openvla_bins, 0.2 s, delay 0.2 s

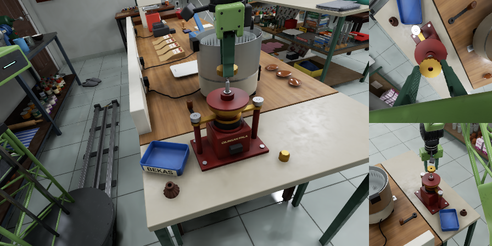R 99 -124 456, 13 77 62, 6 -63 77, 47. Base. Camera 461, -13 -77 -62

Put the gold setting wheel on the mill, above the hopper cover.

128 131 130 128 128 128 95 128 128 128
